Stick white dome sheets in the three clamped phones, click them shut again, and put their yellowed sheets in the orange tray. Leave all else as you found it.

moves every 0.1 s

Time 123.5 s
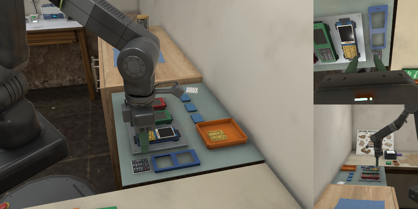C533 R492603372500600500521500402048e428485399

R505505542
R503510529
R501511515
R500510505500500499500
hold
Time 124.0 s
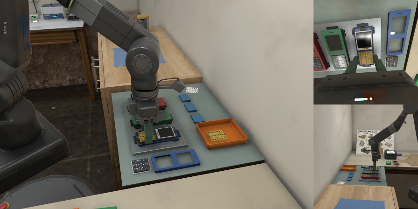C533 R494608382500600500521500402048e430485404

hold
hold
R499500500500500500491
hold
hold
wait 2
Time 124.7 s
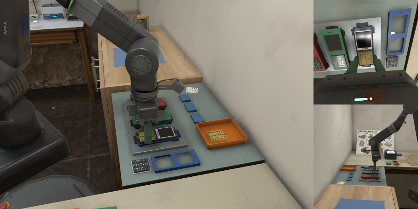C533 R494609382500600500521500402042e431485404

hold
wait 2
R499495501
R500491501
R507486501
R516484501
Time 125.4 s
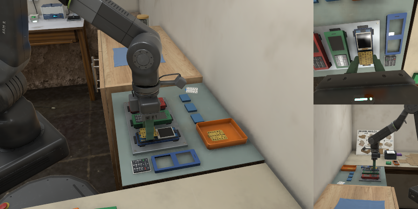C533 R496604382500600500521500402042e429485404

R530489503
R542496504
R548500505
R549499505
R549499505
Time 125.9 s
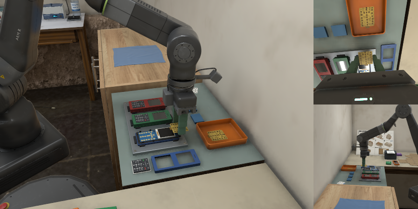C533 R519602384500600500521500402042e443492405

R548499505
R548500504
R547500504
R538504504
R526506503
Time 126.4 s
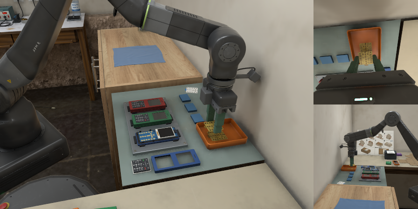C533 R542603386499600500521500402042e459506405

R512505501
R503501500
hold
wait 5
R498498500
hold
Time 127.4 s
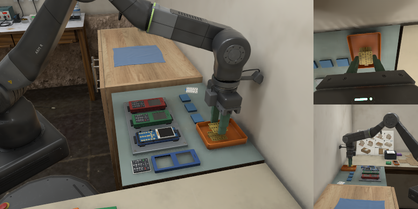C533 R545605387500600500521500402042e462508405

hold
hold
R499508500
R499516500
R499517500
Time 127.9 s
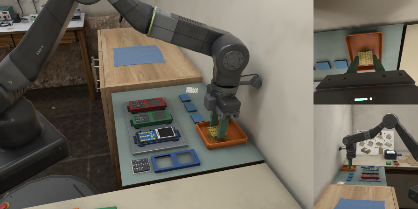C533 R545609387500600500521500402042e463510405

R499511500
R499505500
hold
R499499500
hold
R499499500500500500509
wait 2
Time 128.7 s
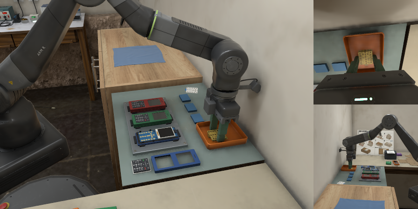C533 R545611387500600500521500402042e464511405

hold
hold
hold
R499490500
R499481502
R499479514500502497500
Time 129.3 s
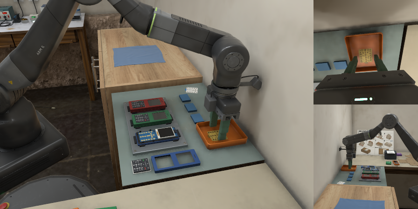C533 R545608387500600500521500402051e463509406

R499484529500505495500
R498491542500507493500
R499496549501509491470
R499498552501510491500
R499498552500509491500
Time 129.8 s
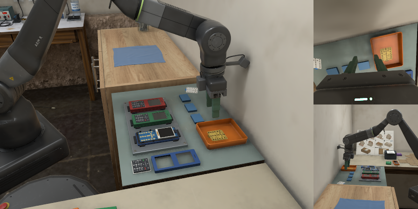C533 R545604409513599499507498400051e455502416

R499499552500509491500
R499498552500509490500
R498499552501509490500
R498499552501509491500
R499502550501509492500
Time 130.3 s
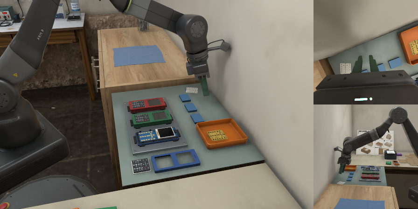C533 R545604436529596496490499400021e449500430

R499506547500507493500
R498511537500504495500
R498513525
R498509512
R499502504
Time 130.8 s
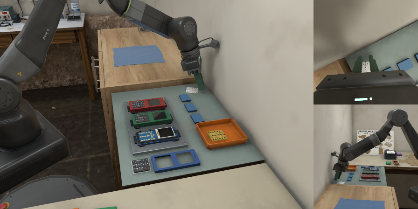C533 R544609453535593494483500401021e449503439

hold
hold
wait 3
R498504500
R497508501500501500500
R497508501
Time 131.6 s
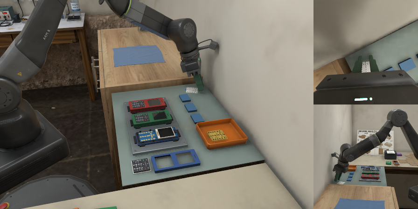C533 R544610454535593494483500401021e450503439

R498505501
R499503500
R499502500
hold
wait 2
R498501500500499500500
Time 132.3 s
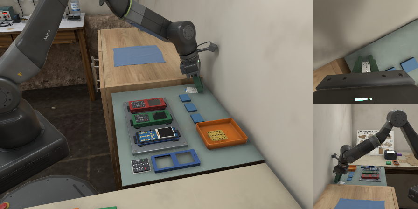C533 R544612454535593494483500402020e450504440

R497501501500497501500
R495501501500496503500
R493501502500494504500
R492501503501493504500
R493501503501492504500
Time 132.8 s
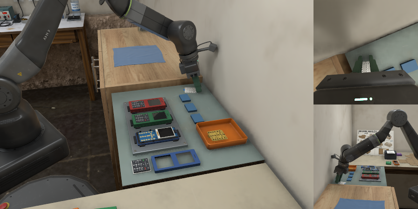C533 R542612455532595498492500400021e450504439

R492501503500492505500
R492501503500493505500
R492501503500493505500
R492501502500493505500
R493501502500492505500
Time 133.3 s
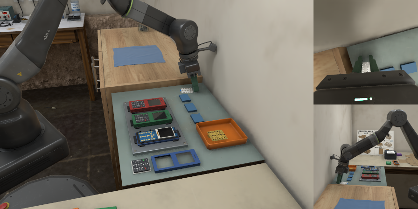C533 R539612456524597501506500400020e450503439

R493501501499492505500
R493501501499493505500
R494501501500493505500
R495501500499493505500
R494501500499493505500
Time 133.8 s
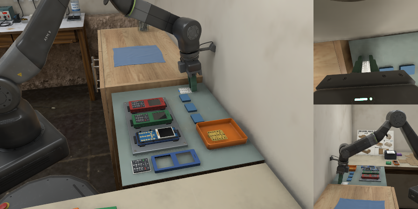C533 R536613457515599503519500402021e451504439

R491501500499494506500
R490501498499497506500
R489501497498499506500
R488501497499500504500
R486501497
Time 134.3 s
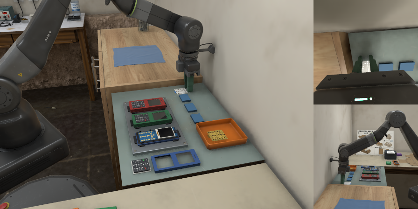C533 R532613456506600502523500403021e452505439

R485501496500500501500
R486501496
R487501497
R485501497
R485501497
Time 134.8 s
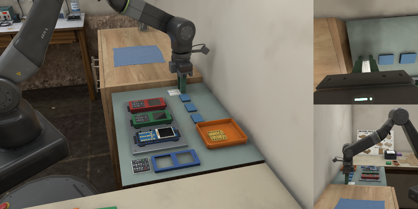C533 R525613455505600501524500403021e448501438

R487501497
R487501497
R487501497
R487501497
R487501497
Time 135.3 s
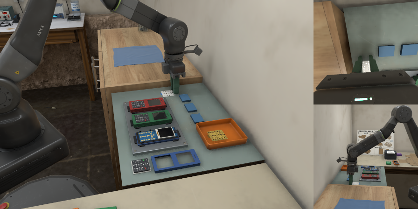C533 R518613453505600501523500403021e444498436

R487501497
R487501497
R487501497
R487501497
R487501497
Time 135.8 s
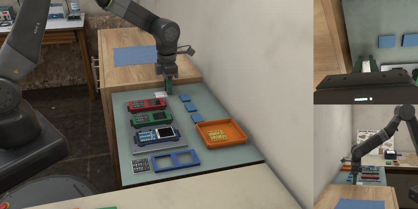C533 R512613451505600501523500403021e440495435

R488501497
R487501497
R488501497
R488501497
R488501497
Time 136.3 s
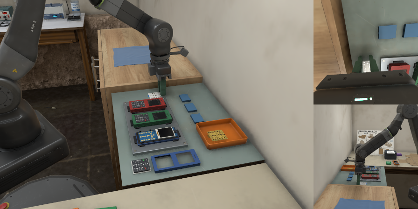C533 R506613450505600501523500403021e436492434

R488501497
R489501498
R489501498
R490501498
R490501497
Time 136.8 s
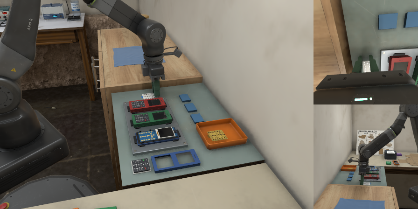C533 R500613449505600501523500403021e433490433

R490501498
R490501498
R490501498
R490501498
R490501498
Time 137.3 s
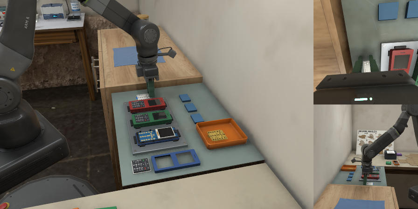C533 R495613447505600501523500403021e430488432

R490501498
R490501497
R491501497
R491501498
R491501498
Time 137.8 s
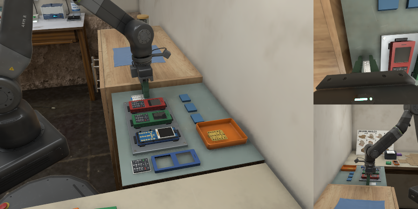C533 R491613446505600501523500403021e427486431

R491501498
R490501498
R490501498
R491501498
R490501498
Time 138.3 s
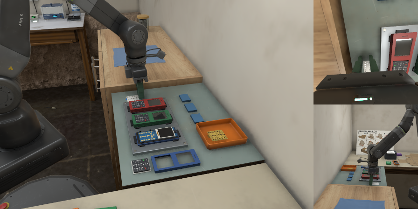C533 R486613445505600501523500403021e424485430

R491501498
R490501498
R491501498
R491501498
R491501498
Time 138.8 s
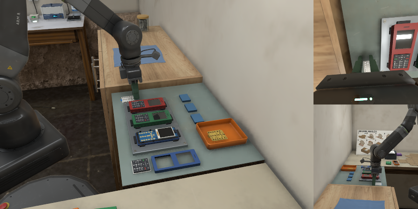C533 R481613444505600501523500403021e421483429

R491501498
R491501498
R491501498
R491501498
R491501498
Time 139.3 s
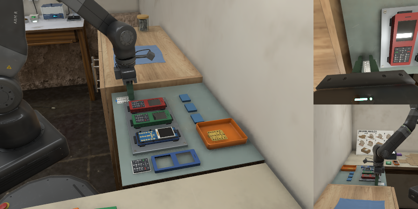C533 R477613443505600501523500403021e418482428

R491501498
R491501498
R491501498
R491501498
R491501498500501500500
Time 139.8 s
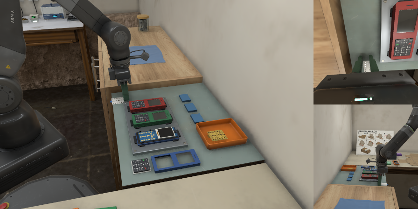C533 R472613442505600501523500403021e415481427

R492501498
R491501497500501500500
R491501497500501500500
R494501498500501500500
hold
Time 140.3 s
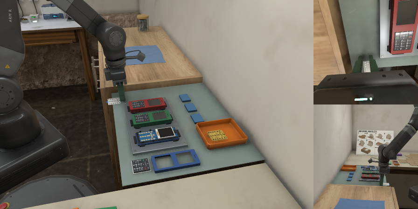C533 R469613441506600501521500402021e412480426

R498501500
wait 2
R500498500
R501495500500500502500
R499494499498500507500
R494496497497500514530
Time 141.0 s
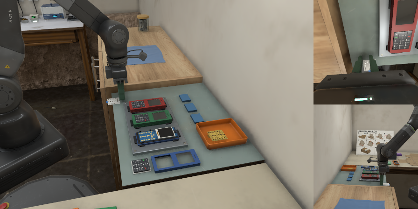C533 R468611440498600499521500402021e413480426

R491498496496500518500
R490499496496500519500
R490499496496500519500
R490498495496500519500
R490498495496500519500
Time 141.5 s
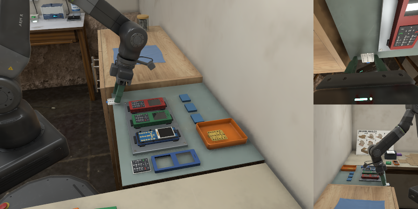C533 R463611438464593492521500402051e424485429

R490497496496500519500
R491497496496500519500
R491497496496500519500
R491497496496500518500
R492497496496500516500
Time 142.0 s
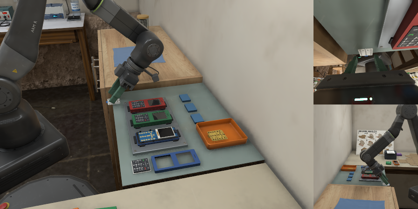C533 R459609436436575486521500402051e437493434

R494498497498500510500
R497499499499500504500
hold
hold
hold
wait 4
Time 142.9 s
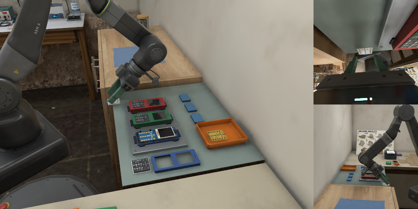C533 R458609436431571485521500402051e441495435

R499503499
R499506499500499500500
R499506499
R499505500
hold
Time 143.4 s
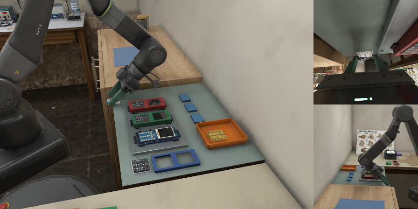C533 R458612435431571484522500402051e442496436

hold
R498500500500500500488
hold
hold
hold
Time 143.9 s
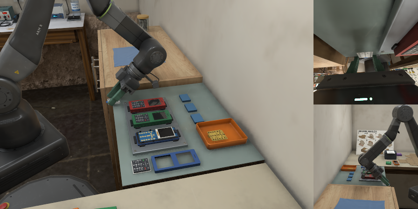C533 R458612436431570484522500402042e443497436

hold
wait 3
R499494499
R500487499
R502477495
R506472488
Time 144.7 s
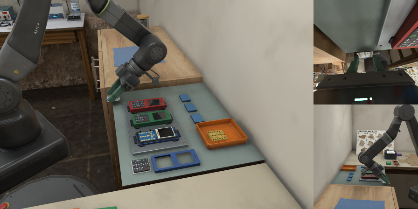C533 R458608435431570484522500402042e440494434

R514480475
R522492462
R525499456500500501500
R525500455500500501500
R525499456499500501500
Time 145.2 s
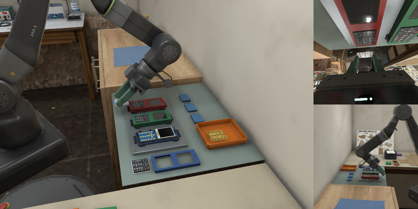C533 R470602416430570485522500402042e445495424

R525499456499500501500
R525500455
R525500455499500501500
R525499456
R524500457
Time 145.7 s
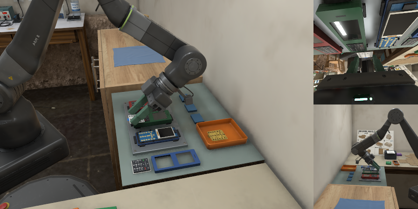C533 R484601392429568485521500402042e455502413

R519505465
R513509475
R507506488
hold
R499499500500500500500
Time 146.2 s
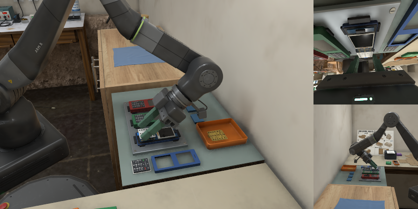C533 R490604381429568485521500402042e461507407

hold
hold
hold
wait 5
R499502500
R499505500500499500500
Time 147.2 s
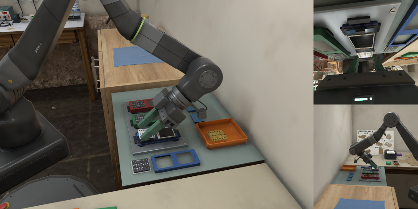C533 R490605381428568485521500402042e461508407

R499506500
R499504500
R499502500
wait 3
R499499500500500500507
hold
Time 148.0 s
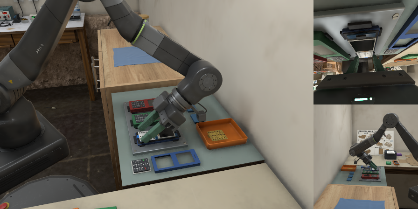C533 R490606381428568484522500402042e462509407

hold
hold
hold
hold
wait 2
R499494500500500499500
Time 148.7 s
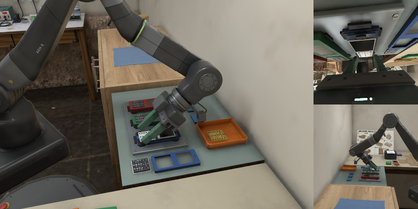C533 R490606381428568484522500402049e462509407

R499490500500500497500
R500492500502500491500
R501498501503500485500
R501501501504500482500
R501502501504500482466
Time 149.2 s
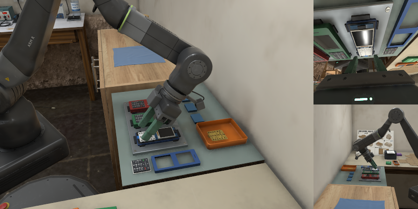C533 R491605381445583488522500402049e454500407

R501502500504500482500
R502501501504500482500
R502501501504500481500
R502501501504500481500
R502500501504500482500
